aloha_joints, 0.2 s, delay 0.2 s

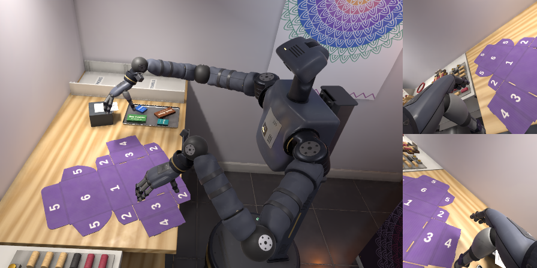R joints 75 43 -57 64 78 -68 8, 703 -307 1028, -5 20 -98, 98 19 -1, 96, tips 15 -12 123, 21 106 124, 4 106 125, -13 107 122, -28 104 102. L joints 65 44 -45 113 50 -98 49, 557 208 1065, 0 0 -100, -100 0 0, 96, tips 15 12 123, 21 -106 124, 4 -106 125, -13 -107 122, -28 -104 102. Torso joints 696. Base. Camera 588 858 1834, -18 -76 -62, -98 15 9
[1.130, 0.768, -0.791, 1.971, 0.881, -1.719, 0.848, 1.00, 0.015, 0.012, 0.123, 0.021, -0.106, 0.124, 0.004, -0.106, 0.125, -0.013, -0.107, 0.122, -0.028, -0.104, 0.102, 1.315, 0.759, -1.003, 1.119, 1.353, -1.178, 0.137, 1.00, 0.015, -0.012, 0.123, 0.021, 0.106, 0.124, 0.004, 0.106, 0.125, -0.013, 0.107, 0.122, -0.028, 0.104, 0.102, 0.696, 0.000, 0.000, 0.000]

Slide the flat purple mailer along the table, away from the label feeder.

[1.132, 0.767, -0.790, 1.970, 0.883, -1.721, 0.848, 1.00, 0.015, 0.012, 0.123, 0.021, -0.106, 0.124, 0.004, -0.106, 0.125, -0.013, -0.107, 0.122, -0.028, -0.104, 0.102, 1.496, 0.599, -1.180, 1.012, 1.341, -1.246, 0.069, 1.00, 0.015, -0.012, 0.123, 0.021, 0.106, 0.124, 0.004, 0.106, 0.125, -0.013, 0.107, 0.122, -0.028, 0.104, 0.102, 0.696, 0.000, 0.000, 0.000]
